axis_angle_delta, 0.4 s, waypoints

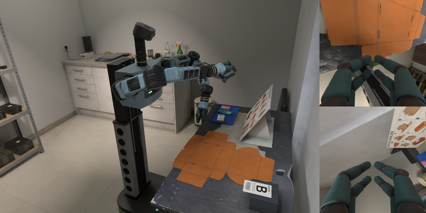R 549 166 478, 53 83 -17, -44 10 -89, 6, tips 19 -11 131, 19 11 131, -19 11 131, -19 -11 131. L 358 184 107, 0 -52 -86, 0 -86 52, 5, tips 19 11 131, 19 -11 131, -19 -11 131, -19 11 131. Base. Camera 829 -1134 856, -47 78 -41, 87 48 -7

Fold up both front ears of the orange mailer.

right position: -4.4 -15.7 -18.0; rotation: -0.66 -0.37 0.66 37.1; gripper: 0.6; thumb: 0.0 0.0 0.0; index: 0.0 0.0 0.0; middle: 0.0 0.0 0.0; ring: 0.0 0.0 0.0
left position: 0.0 0.1 0.0; gripper: 0.5; thumb: 0.0 0.0 0.0; index: 0.0 0.0 0.0; middle: 0.0 0.0 0.0; ring: 0.0 0.0 0.0
base: 0.0 0.0 0.0
